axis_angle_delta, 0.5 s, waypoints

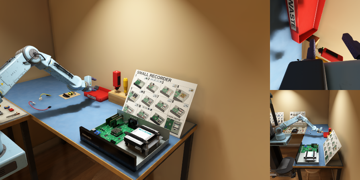R 813 179 94, 88 6 -48, 41 41 81, 66. Base. Camera -118 -935 656, 72 58 -37, 63 -78 2

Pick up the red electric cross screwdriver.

position: 2.1 -7.2 1.8; rotation: -0.87 -0.41 0.29 32.9
